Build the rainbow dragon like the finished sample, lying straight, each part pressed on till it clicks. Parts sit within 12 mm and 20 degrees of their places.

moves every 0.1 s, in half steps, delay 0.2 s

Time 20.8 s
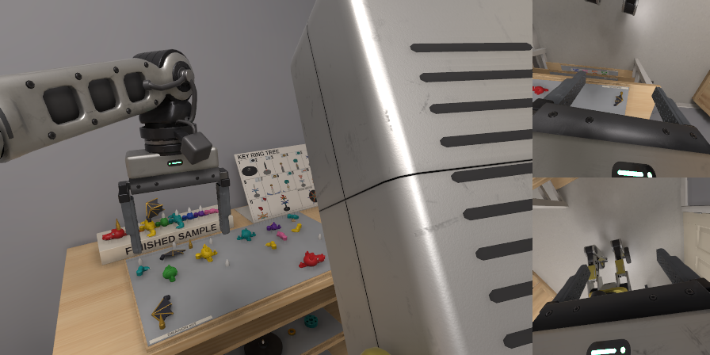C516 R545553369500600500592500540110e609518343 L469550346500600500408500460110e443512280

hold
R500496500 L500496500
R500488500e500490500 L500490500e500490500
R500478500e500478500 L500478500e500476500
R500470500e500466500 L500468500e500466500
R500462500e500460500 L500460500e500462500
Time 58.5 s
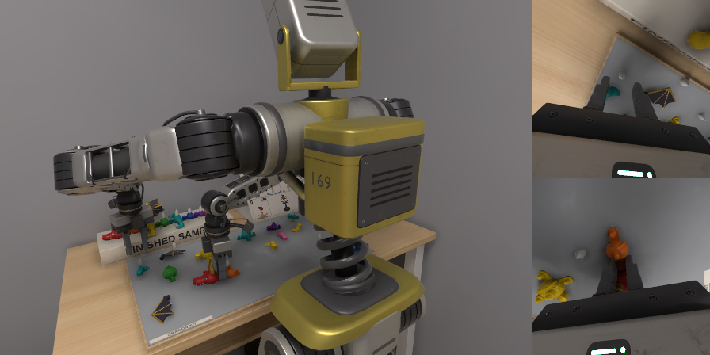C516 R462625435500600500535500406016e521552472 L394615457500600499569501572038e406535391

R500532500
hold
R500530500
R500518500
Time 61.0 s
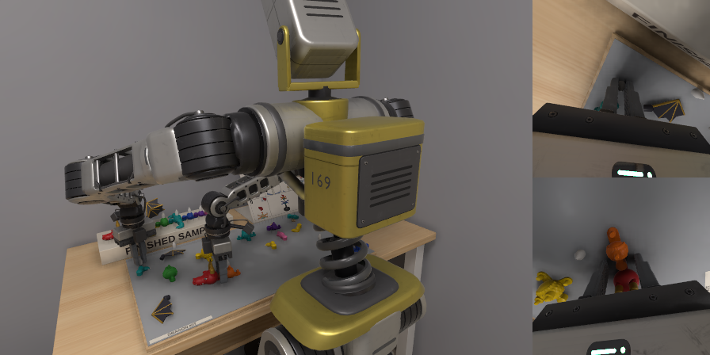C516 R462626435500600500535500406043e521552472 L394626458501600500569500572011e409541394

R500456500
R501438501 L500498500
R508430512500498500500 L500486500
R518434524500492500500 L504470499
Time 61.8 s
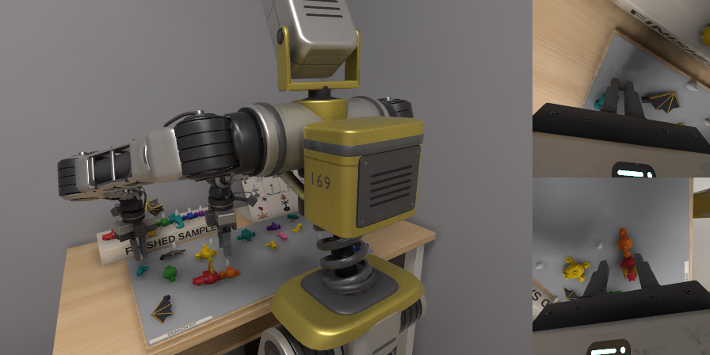C516 R467607442499600500541500409043e527542482 L397620457501600500569500572011e407537391

R572512588501472499500 L605474471
R571512589500472500500 L607476470
R571510589500472500500 L607476470
R572510588501472499500 L608476471
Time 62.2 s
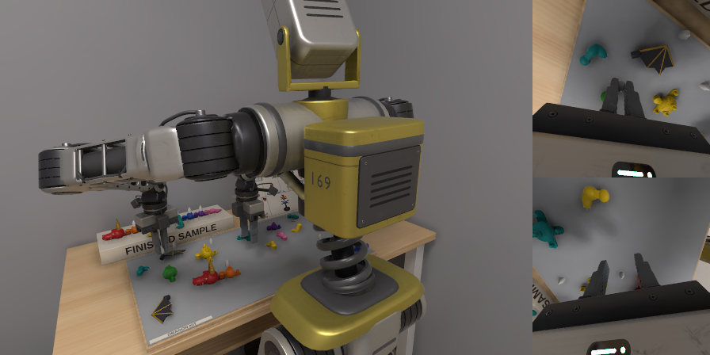C516 R483609461500600500560500420043e546539493 L418613451500600500569500572011e404532385

R571510587501472499500 L608476471
R570512588500470500500 L608480471500500500500e509498532
R571512589500470500500 L607492470
R571510589501472499500 L604506472
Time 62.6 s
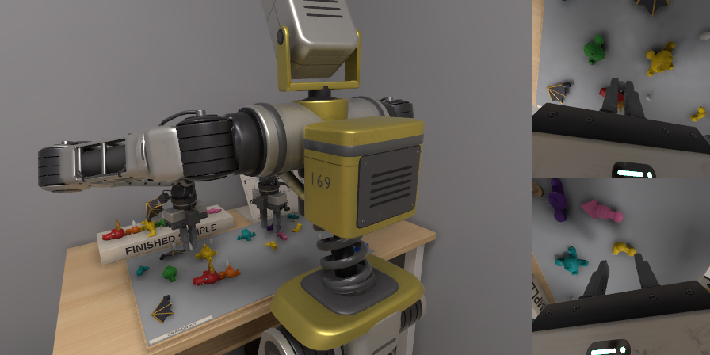C516 R499612481500600500576500435043e566536498 L442607445500600500569500572011e404532386

R570510588501472499500 L584532477
R567510585500472500500 L556552482
R557508570500478500500 L529544490
R542506551500482500500 L510526499
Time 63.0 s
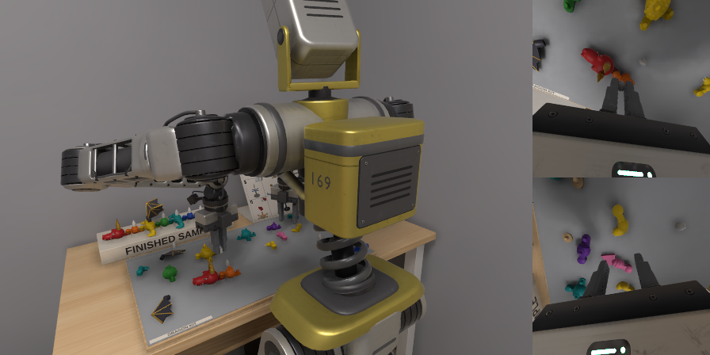C516 R515614501500600500588500453043e582533497 L463609439500600500569500572011e408536396

R524502527 L500512500
hold
R499500501501500499500
hold
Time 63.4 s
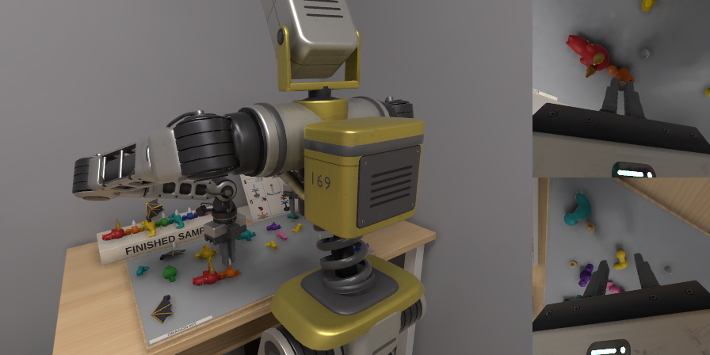C516 R524615512500600499594500465043e589532496 L467616437500600500569500572011e410540398

hold
L500506503
L501512504
L503514503
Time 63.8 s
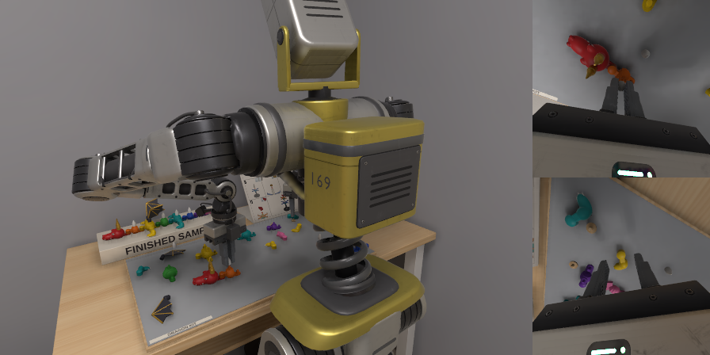C516 R524615512500600500594500465043e588532496 L467616437500600500569500572011e410540398

L501512501
L500512500
L500512500
L501514499499500501500
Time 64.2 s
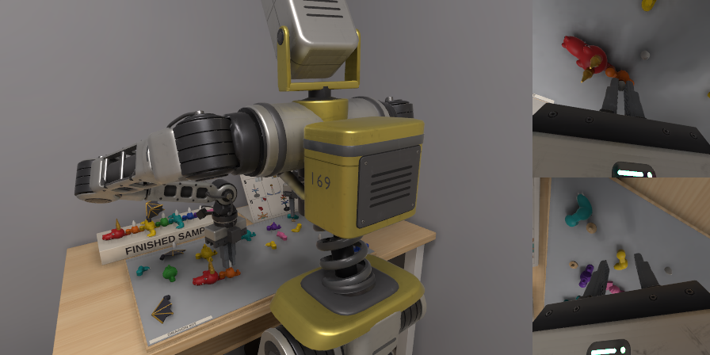C516 R524615512500600500594500465043e588532496 L467618438500600500569500572011e411542398

L500520497
L499524499
L499530499e504510502
Le504510502
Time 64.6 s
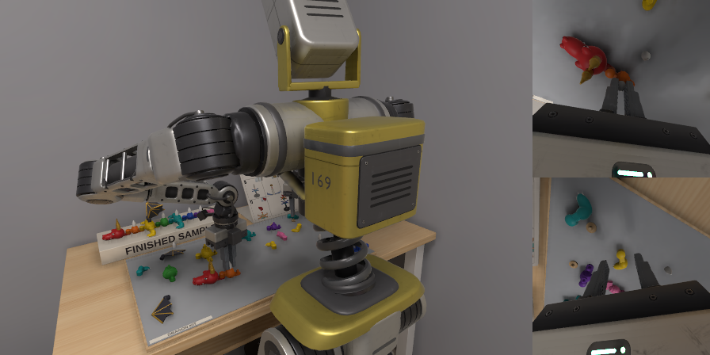C516 R524615512500600500594500465043e588532496 L468619438499600500569501572011e411542399

L499528499
L499516499
L499506499
L500496497
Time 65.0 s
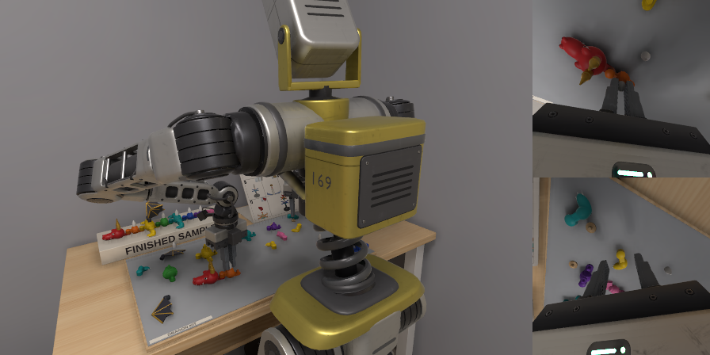C516 R524615512500600500594500465043e588532496 L468620438499600500569501572011e412542399

L500490497
L500490500
hold
hold
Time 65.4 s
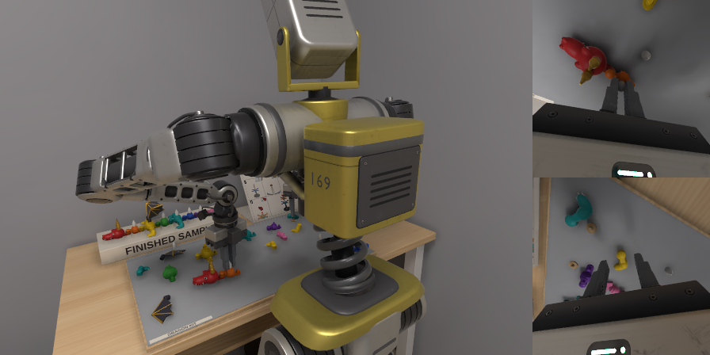C516 R524615512500600500594500465043e588533496 L468619438500600499569501572011e411542399

hold
L500508500
L500516500
L500512500
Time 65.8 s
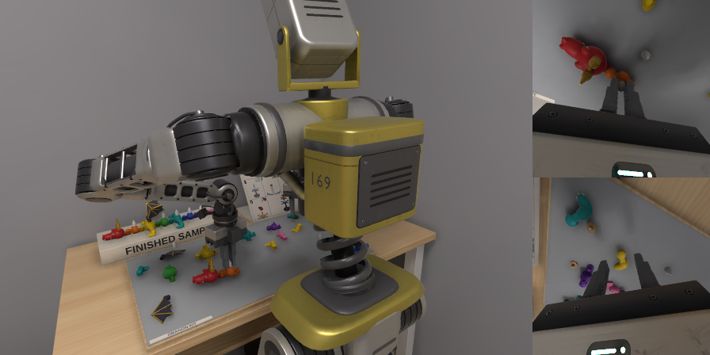C516 R524615512500600500594500465043e588532496 L467618438500600500569501572011e411541399

L500506500500500500527
hold
hold
hold
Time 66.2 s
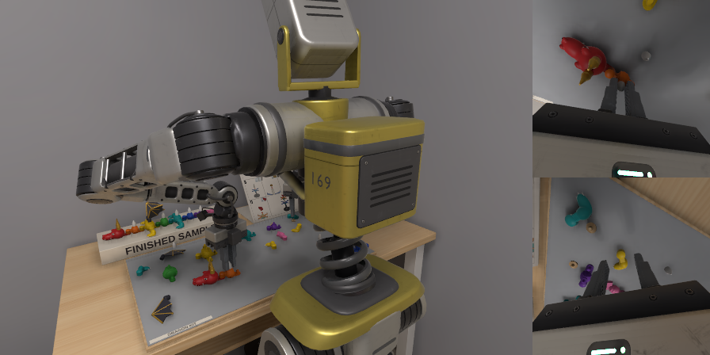C516 R524615512500600500594500465043e588532496 L467620438500600500569501572030e411542399

hold
L500490500
L500476500
L499454501500498500500
L493440507500490500500e487462498
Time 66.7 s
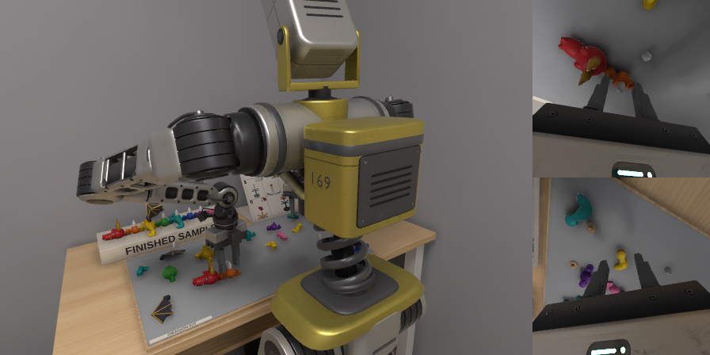C516 R524615512500600500594500465043e588532496 L468620438500600499569501572038e411542399

L472450522500464500500
L452470542500436500504
L440490550500422500500
L437504553500420500500
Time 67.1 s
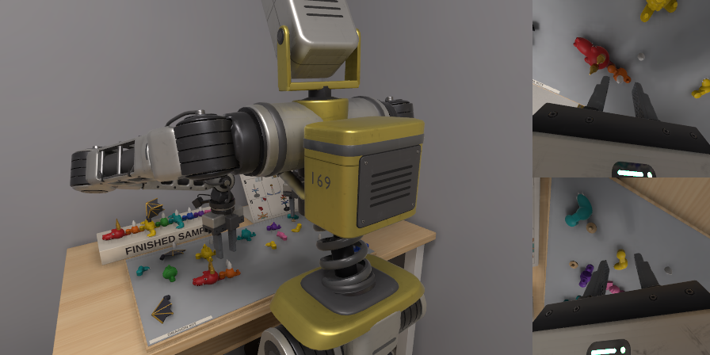C516 R524615512500600500594500465043e588532496 L465609440500600500559500581038e409536398

L437514553500420500500
L439520551501420501500e505510506
L440522550501422501500e506508510
L445522546500428500500
